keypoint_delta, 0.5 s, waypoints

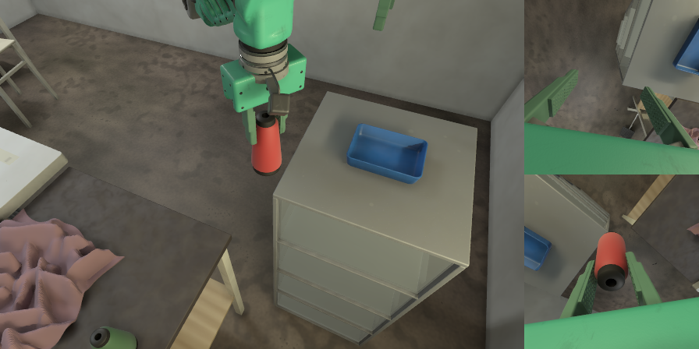R -6 373 375, 0 100 0, -88 0 -47, 43. L 278 350 747, 0 100 0, -42 0 -91, 104. Camera 728, -3 79 61, 100 3 0

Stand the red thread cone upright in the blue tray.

R691492562474499514526499482 L500500500500500500500500500
